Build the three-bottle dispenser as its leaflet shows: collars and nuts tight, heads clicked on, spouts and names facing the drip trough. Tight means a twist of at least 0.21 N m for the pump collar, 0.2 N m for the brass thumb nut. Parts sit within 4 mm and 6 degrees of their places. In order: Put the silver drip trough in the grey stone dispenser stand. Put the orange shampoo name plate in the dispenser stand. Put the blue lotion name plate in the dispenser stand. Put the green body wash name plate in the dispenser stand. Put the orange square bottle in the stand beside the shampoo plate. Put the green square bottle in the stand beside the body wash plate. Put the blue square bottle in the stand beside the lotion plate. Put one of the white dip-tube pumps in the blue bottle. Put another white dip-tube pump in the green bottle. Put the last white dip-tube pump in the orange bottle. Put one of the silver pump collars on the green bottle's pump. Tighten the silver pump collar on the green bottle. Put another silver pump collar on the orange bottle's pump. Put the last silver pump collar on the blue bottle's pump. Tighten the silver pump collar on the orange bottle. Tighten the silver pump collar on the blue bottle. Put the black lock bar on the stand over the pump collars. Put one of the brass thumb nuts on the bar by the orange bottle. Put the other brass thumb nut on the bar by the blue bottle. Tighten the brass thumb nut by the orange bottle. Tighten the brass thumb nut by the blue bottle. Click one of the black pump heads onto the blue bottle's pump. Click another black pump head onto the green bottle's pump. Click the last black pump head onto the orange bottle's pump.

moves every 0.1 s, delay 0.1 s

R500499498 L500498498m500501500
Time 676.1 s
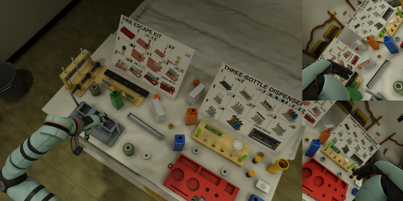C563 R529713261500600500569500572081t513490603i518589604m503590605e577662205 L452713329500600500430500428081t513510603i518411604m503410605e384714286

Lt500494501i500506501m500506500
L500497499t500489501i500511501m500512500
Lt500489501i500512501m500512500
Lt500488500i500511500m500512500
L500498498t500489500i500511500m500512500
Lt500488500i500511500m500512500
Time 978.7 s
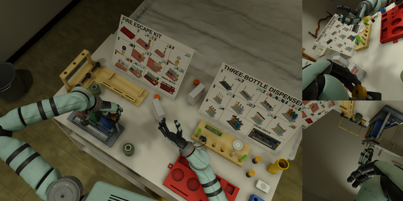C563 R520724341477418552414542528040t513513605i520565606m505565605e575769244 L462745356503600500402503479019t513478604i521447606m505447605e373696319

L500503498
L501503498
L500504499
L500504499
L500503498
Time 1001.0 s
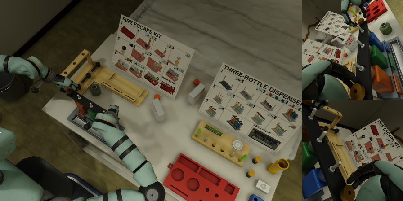C563 R461750356502600499497501600032t513517604i520562605m506562606e501724272 L407750391499600499402499478033t513483605i520438605m505438605e312694391

R500499500500450501500 L501498499500451500500
R500499499500450501500 L501498500501451500500
R500499499500450500500 L500498500501450500500e543475494
R499499499500450500500 L500498499501450501500
R499499499500452500500 L499497499501453501500
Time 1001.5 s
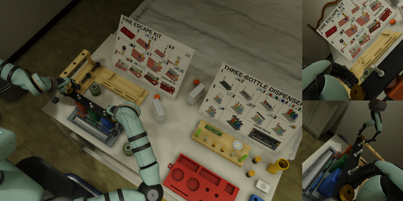C563 R462750356501600500422500562033t513517604i520562605m506561606e499730277 L408751391501600498452499412033t513483605i520438605m505438605e326685390

R499498499500460499500 L499497499501460501500
R498498499500470499500 L499498499501470501500
R498498499500483499500 L499498499501484501500
L499498499501495501500
hold
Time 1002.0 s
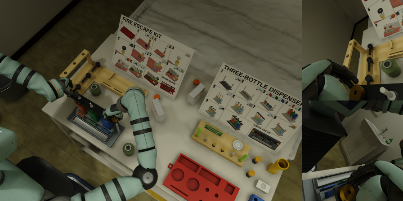C563 R462750356500600501400500501033t513517604i520562605m506561606e495728290 L408750391500600500515500401033t513483605i520438605m505438605e345675382

hold
hold
R499499500
hold
L500498499
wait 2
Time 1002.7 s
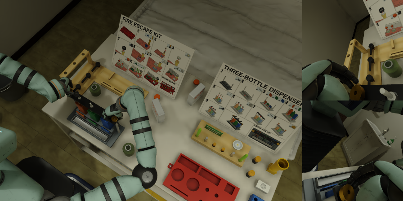C563 R462750356501600501400501501033t513517604i520562605m506561606e495728290 L408750391500600500515500401033t513483605i520438605m505438605e345675382

L499499499
hold
Rt500505500i500495500m500494500 Lt500494500i500505500m500505500
hold
Rt500505500i500495500m500494500 L498498500t500494500i500505500m500505500
Rt500504500i500495500m500494500 Lt500495500i500506500m500505500
Rt500499500i500495500m500496500 Lt499500500i500506500m500505500
Ri500495500m500499499 Li500506500m500505500
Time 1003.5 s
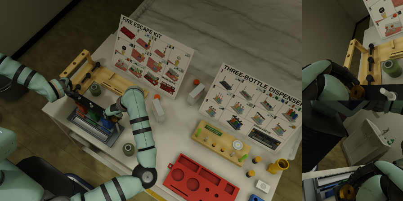C563 R462750356501600501400501502023t513521605i520556605m506556606e495728290 L408750391500600500515500401023t513479605i520444606m505444605e345675382

R499499499499506500500t500504499i500499499m500497498 L499499499500506500500t500496499i500502499m500501499
R500499499500518500500t500511498i499497499m499494498 L499499499500517500500t501488497i499503498m500503498
R499498499500530500500t501517496i499495498m499492497 L499499498500530500500t501483495i499505497m500505497
R499498499500541500500i499494498m499491497e509508473 L499499498500542500500t500482495i499506498m500506498
R499498499501548500500i499493498m500490497 L499499499500548499500t500485495i499507498m499507497
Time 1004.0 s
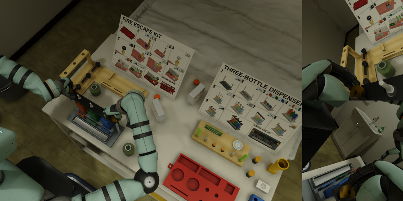C563 R462750356501600500404501527020t513522604i520554605m505555606e497729285 L408750391500600500489500401019t514477604i520446605m505445605e338679386

R499498499501550500500 L498499500500550499500t500486496
R499498499501550500500 L498499500500550500500
R499498499501550500500m499490496e505487486 L499499500500550500500
R499499499501550501500 L499499500500551499500
R499499499501550501500 L499498500500550499500
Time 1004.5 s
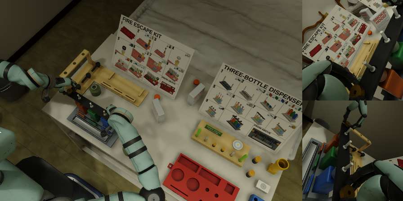C563 R462750356501600500465501594019t512523604i520554605m506554606e501725271 L408750390499600500413499450018t514476604i520447605m504445605e316693391

R499498499500550500500 L499498501500550499500
R499498499500550500500 L499499500499550499500
R499498499500550500500 L499499500499550500500
R499498499500551499500 L500499500500550500500t497486496m501507498
R499498499500545499500 L500499499500545499500e532515507
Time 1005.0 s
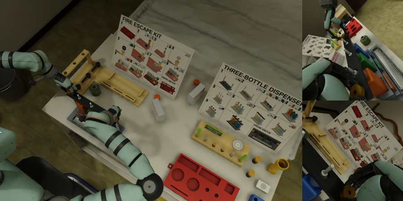C563 R462750356499600500557501582019t512523604i520554605m505554606e499712281 L408750390499600500410499543018t515476604i520446605m504445605e316704394

R499498499500536499500 L500499499499536500500
R499498499500524499500 L501498498500524500500
R499498499500510499500 L501498498500511500500
Rt503515495
hold
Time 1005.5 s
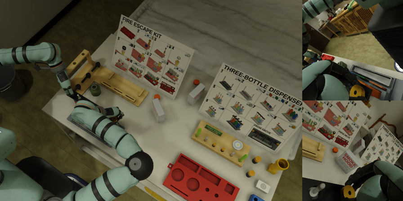C563 R462750356500600500592500539019t512523604i520553605m505554606e491699293 L408750390500600500447501585019t514477604i520447605m506445605e327709396

L500499499
hold
L500498499
hold
hold
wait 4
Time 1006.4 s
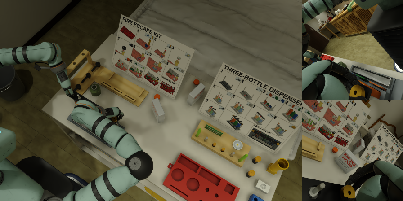C563 R462750356501600500592499539019t513523604i520554605m505554606e491698293 L408750390500600500447500585019t514477604i520447605m506445605e327709396

Rt501510498i499496499m500493498 Lt498489497i499504499m500505498
Rt500503500i500499500m500498500 L500499499500499500500t499497500i500501500m500501500
R499498499500499500500t500499500i500501500m500501500 Lt500501500i500499500m500499500
R499498499500497500500t500499500i500501500m500501500 L500499499500497500500t500501500i500499500m500499500
R499499499500488500500t500498499i500502499m500502499 L500499499500487500500t500502500i500498500m500498500
R499499499500476500500t500498500i500502500m500502500 L500498499500476500500t500502500i500497500m500497500
R499499499500464500500t500495500i500505500m500507499 L500498499500464500500t500505500i500494500m500495500
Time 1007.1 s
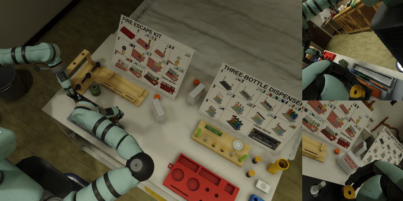C563 R461750356501600500588499547023t513521604i520555605m505557606e492701291 L408751390500600500439500579023t514479605i520445605m506443605e324708396

R500498498500455500500t500496500i500505500m500506499 L500498499500455500500t499504500i500493500
R501499498500451501500t500498500i500504500m500504499 L500498499500451500500t499502500
R501499498500450500500m501500500 L500498499500451499500i500498500e485475492
R500499499501450500500 L500498499500451499500
R500499500500451501500e503525485 L499498499500450499500
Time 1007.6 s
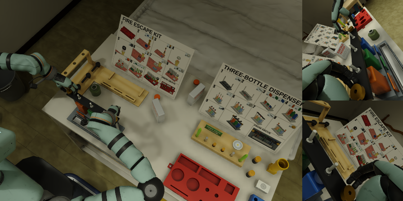C563 R461750356501600499515501599032t513517604i520561605m505562605e501719272 L408751390499600500400499499033t513483605i520438605m506439605e312696391

R500499500500451501500 L500498499500450500500
R500499499500450501500 L500498500500450500500
R500499499500450501500 L500499500501450500500
R499499500500450500500 L500498500501450500500
R499499500500451500500 L500498500501451501500
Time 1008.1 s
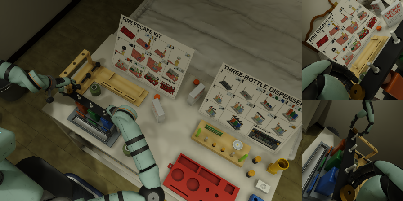C563 R462750356500600500435501576032t513517604i520561605m506562606e500727274 L408751390500600498436499423032t513483605i520438605m506438605e322688390

R499498499500452500500 L499498500501452501500
R499498499500460500500 L499497499502459501500
R498498499500470499500 L499497499502470501500
R498498499500483499500 L499497499501484501500
hold
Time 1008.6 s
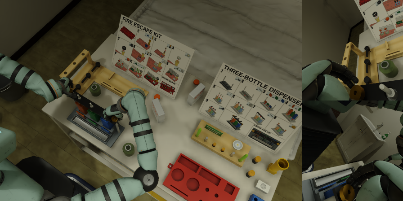C563 R462750356499600501400499503032t513517604i520561605m506562606e495727290 L408750391501600500513500401032t513483605i520438605m506438605e344675383

L498498500500499500500
L499499499
hold
hold
hold
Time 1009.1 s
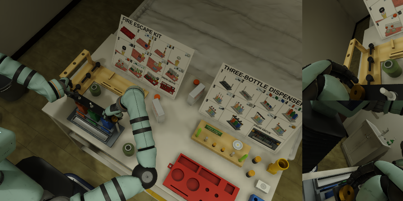C563 R462750356500600500400500501032t513517604i520561605m506562606e495726290 L408750391501600500515500401032t513483605i520438605m506438605e345675383

hold
R500499499
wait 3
Rt500505500i500496500m500494499 L499498500t500494500i500505500m499505500
R498498499500500499500
Ri500496500m500494500 Lt500494500i500505500m500505500
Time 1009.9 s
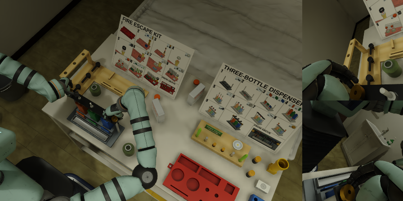C563 R462750356500600500400500501028t513519604i520560605m506559605e495726290 L408750391500600500515500401028t513481605i520440605m505441605e345675383

Rt500504500i500496500m500495500 Lt500499500i500505500m500505500
Rt500499500i500496500m500501500 Li500505500m500505500
R499499499500502500500i500496500 L499499500500502501500i500505500m500501500
R499499499500512500500t500501500i499500500m500499500 L499499499500512501500
R500499499500524500500t501507499i499498499m499495499 L499499498500523500500t500491498i499502499m500503498
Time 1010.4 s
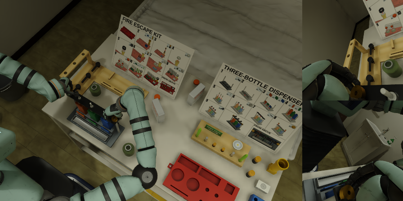C563 R462750356501600500400501503023t512520604i521555605m506557605e495726289 L408750391500600500514500401023t513480605i520446606m505445606e344675383

R500498499500536500500t501512497i499496498m499493498e509509477 L499499499500536499500t501486496i499504498m500507497
R499498499500545500500t501509498i499496499 L499499499500546499500t501483495i499506498m500509497e455527517
R499498499501549500500t501509498i499495499 L498499499500549500500i499506498
R499498499501550500500t501511498i499494499m500493498 L498498499500550500500
R499498500501550500500t501512497 L498499500500550499500t498486496
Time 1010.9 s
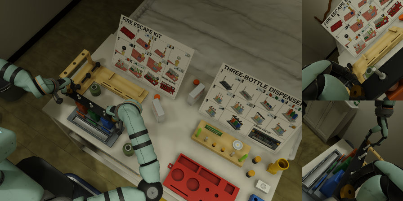C563 R462750356501600499426501567020t512522604i520555605m505555605e500728276 L408750390499600500446499416018t515477604i520447605m506445605e326686390

R499498500501550500500t502514496i499493498m500492497 L498499500500550499500
R499498499501550500500e500485502 L498499500500550500500
R500498499501550500500 L499499501500550500500
R500498500501550500500t501513496 L499499501499550499500
R499498500500550500500 L499499500499550499500
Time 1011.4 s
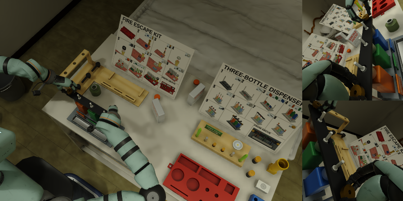C563 R462750356501600500522500597019t513523604i520555605m505555605e500716276 L408751390499600501400499506018t515476604i520447605m506445606e313700393

R499498500500550500500 L499499500499550500500
R499498499501548500500 L500499500499548500500
R500498499501540500500 L500499499499540500500
R500498499500530499500 L500498499500530500500e526506503
R500497499499517499500t501512497i499496499m500494498 L500498499500517500500t497487496i499507498m499509496
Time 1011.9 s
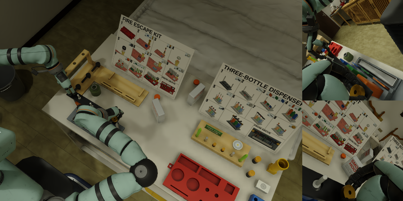C563 R462750356500600501588499548019t512522604i520554605m505555605e492700292 L407751390500600500438500579018t515476604i520447605m506445606e325708396

Rt501510498
R499498498500501500500i500497499m500495498 L501499499500501501500
hold
L500498499
R500498499t502509498i499496499m499493498 L500499499500500500500
